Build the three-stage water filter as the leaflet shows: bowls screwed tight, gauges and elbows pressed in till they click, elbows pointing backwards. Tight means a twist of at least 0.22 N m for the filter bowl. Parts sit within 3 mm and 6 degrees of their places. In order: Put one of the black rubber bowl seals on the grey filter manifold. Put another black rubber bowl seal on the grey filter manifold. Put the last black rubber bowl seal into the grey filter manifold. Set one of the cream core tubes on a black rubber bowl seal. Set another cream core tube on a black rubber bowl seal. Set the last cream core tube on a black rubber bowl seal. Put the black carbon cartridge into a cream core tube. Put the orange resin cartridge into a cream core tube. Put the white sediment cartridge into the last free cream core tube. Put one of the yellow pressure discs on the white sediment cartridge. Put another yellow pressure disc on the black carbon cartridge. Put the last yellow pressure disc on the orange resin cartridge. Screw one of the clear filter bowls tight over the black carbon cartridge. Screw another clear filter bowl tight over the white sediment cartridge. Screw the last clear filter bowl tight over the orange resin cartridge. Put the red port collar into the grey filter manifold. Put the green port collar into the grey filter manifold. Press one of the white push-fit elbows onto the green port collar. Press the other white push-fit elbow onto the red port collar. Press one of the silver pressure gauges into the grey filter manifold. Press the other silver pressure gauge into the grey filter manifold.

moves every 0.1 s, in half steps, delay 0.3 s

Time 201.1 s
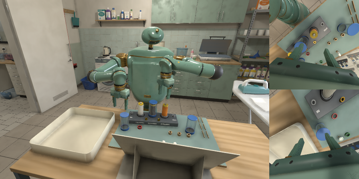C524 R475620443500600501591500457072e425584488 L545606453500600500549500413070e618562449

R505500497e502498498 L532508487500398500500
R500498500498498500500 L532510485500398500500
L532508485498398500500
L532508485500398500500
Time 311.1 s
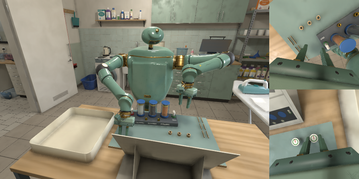C524 R482650406493594467402501522026e444567475 L575615437500600500440500580044e640546466

R546488543502402500500
R549496548502398500500
R549496548502400502500
R546496549502400502500
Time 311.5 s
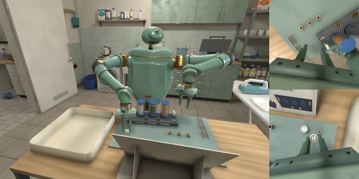C524 R488642412509594467403500474026e438562478 L575615438500600500440500580044e640546466

R546496551503398503500
R543496553503400503500
R543494553502400500500
R541494552502398500500
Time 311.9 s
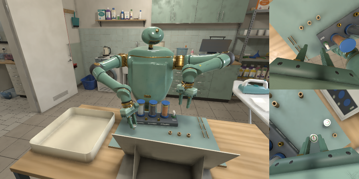C524 R499640423529594482448500414026e432568480 L575615437500600500440500580044e640546466

R540494552502398502500e541510481
R538494552502400502500
R536494551502400502500
R536494551502400502500
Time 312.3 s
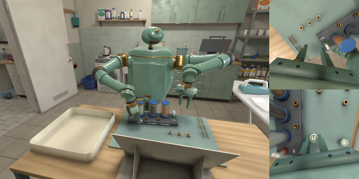C524 R507639434534594508522500402026e436573479 L575615437500600500440500580044e640546466

R534494551502400502500
R529494543502410502500
R523494534502428502500
R514496522500454502500
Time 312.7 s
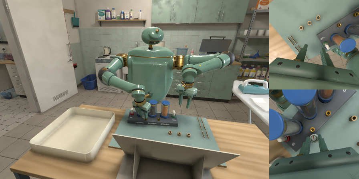C524 R514638444521594527578500437026e448575474 L575615437500600500440500580044e640546466

R506498510500480500500
R502498502
R500498500500500500500
hold
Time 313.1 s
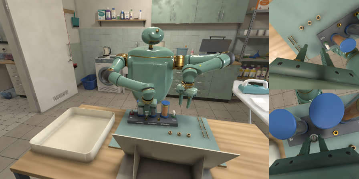C524 R519637451503594534599501488026e457575472 L575615437500600500440500580044e640546466

R498506500
R494518499
R494524499
R496522499
R498518500
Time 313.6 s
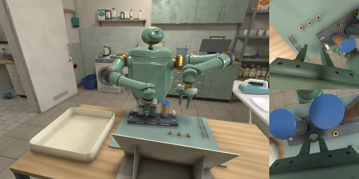C524 R519637451503594534599501489026e458576472 L575615437500600500440500580044e640546466

R500528502
R499532504
hold
hold
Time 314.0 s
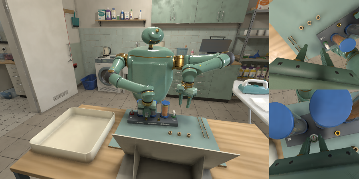C524 R518640450504594534599500488026e458578472 L575615438500600500440500580044e640546466

hold
hold
R500500508
R501484506e498482498
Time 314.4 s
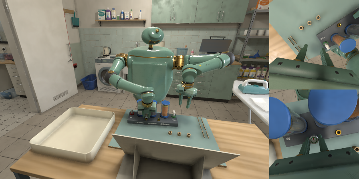C524 R518642450504594534599500488027e458579472 L575615437500600500440500580044e640546466

R501470504
R502464502
R500478500
hold
